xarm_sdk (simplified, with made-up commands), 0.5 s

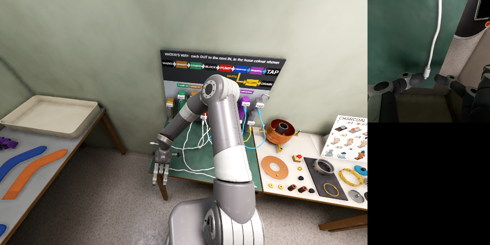R 464 228 810, -8 20 -98, -98 14 11, 24, tips 0 -24 158, 30 125 157, 0 23 160, -30 125 157. Base. Head -8 48. Camera 18 145 1712, 66 -9 -74, -14 -99 0
arm.set_servo_cartesian([464.3, 228.1, 810.2, 173.7, 10.8, -99.1])
arm.set_gripper_position(133)
arm.move_thumb(0.0, -24.5, 157.7)
arm.move_index(30.3, 124.7, 157.0)
arm.move_middle(0.0, 22.6, 160.1)
arm.move_ring(-30.3, 124.8, 157.0)
base.move(0.0, 0.0, 0.0)
head.move(-8.1, 48.0)

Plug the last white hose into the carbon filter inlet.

arm.set_servo_cartesian([463.3, 226.4, 779.2, 173.8, 10.8, -99.1])
arm.move_thumb(0.0, -23.8, 158.5)
arm.move_index(30.3, 124.4, 157.0)
arm.move_middle(0.0, 22.1, 160.2)
arm.move_ring(-30.3, 124.5, 156.8)
base.move(-0.1, 0.0, 0.0)
